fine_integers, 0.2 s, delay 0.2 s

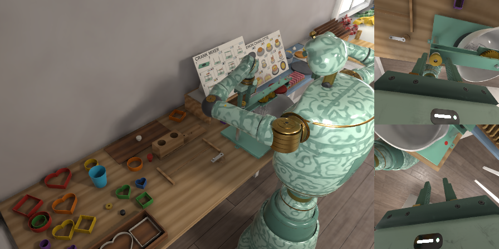R 256 -420 1118, -1 2 -100, 70 -71 -2, 31. L 405 -3 1086, 0 0 -100, -6 -100 0, 45. Base. Camera -262 1009 1943, 56 -52 -65, -68 -73 0
25611,-41972,111811,-28886,-11915,-19,3079,40514,-301,108559,31364,-985,-52,4522,0,0,0

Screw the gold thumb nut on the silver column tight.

25607,-41979,111820,-28889,-11916,-22,3079,40560,-262,108604,31127,4074,1,4522,0,-3,0
